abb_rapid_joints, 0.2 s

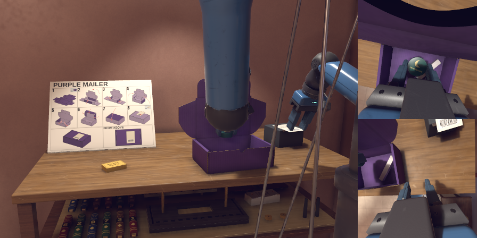R joints -2 -18 132 2 -91 2, 399 -194 142, 40 5 -91, 2 -100 -5, 39. L joints -30 10 99 -10 -91 29, 514 9 110, 34 0 -94, 0 -100 0, 48. Torso joints 831. Base. Camera -471 451 380, 94 -26 -21, -26 -96 0
T_ROB_R: MoveAbsJ [-2.3,-17.7,132.2,2.1,-90.7,2.4], vmax, fine, tool0;
T_ROB_R: g_MoveTo 39.3;
T_ROB_L: MoveAbsJ [-30.2,10.0,98.5,-10.2,-91.0,28.6], vmax, fine, tool0;
T_ROB_L: g_MoveTo 48.3;
Set_torso [830.7];
Set_base [0.0,0.0,0.0];

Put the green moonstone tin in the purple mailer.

T_ROB_R: MoveAbsJ [-2.2,-17.6,132.2,2.2,-90.7,2.3], vmax, fine, tool0;
T_ROB_L: MoveAbsJ [-30.1,10.0,98.6,-10.1,-91.0,28.5], vmax, fine, tool0;
T_ROB_L: g_MoveTo 45.8;
Set_base [0.0,0.1,0.0];
